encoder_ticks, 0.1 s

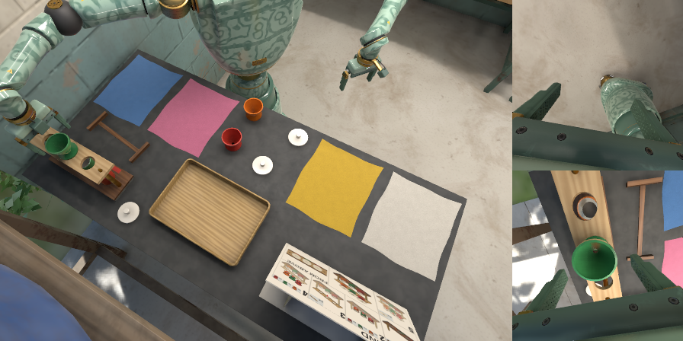R joints 65 97 -58 64 -123 111 -108, 286 -735 243, 0 0 -100, -64 77 0, 99. L joints 40 73 -54 127 98 -101 81, 343 332 85, 0 0 -100, 0 -100 0, 110. Torso joints 342. Base. Camera 935 -290 1035, -37 12 -92, 35 93 -2
2785,3154,1383,2771,649,3316,817,99,2501,2879,1439,3490,3167,900,2971,110,342,0,0,2048

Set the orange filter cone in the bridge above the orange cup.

2791,3206,1356,2907,694,3291,918,99,2501,2879,1439,3490,3167,901,2971,110,342,0,0,2048
